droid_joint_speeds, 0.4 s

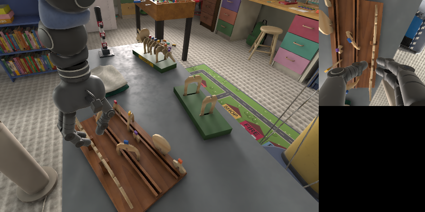R joints 97 3 -119 47 -69 24 108, 1025 -9 123, 6 4 -100, 87 48 7, 22, tips 0 -23 177, 15 21 178, -15 21 178. Torso joints 664. Camera 913 324 500, -17 -72 -67, -98 21 2

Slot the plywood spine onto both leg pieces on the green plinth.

[-0.06, -0.06, -0.02, -0.14, 0.00, 0.04, -0.03, 0.86, 0.000, 0.000, 0.000, 0.000, 0.000, 0.000, 0.000, 0.000, 0.000, 0.000]
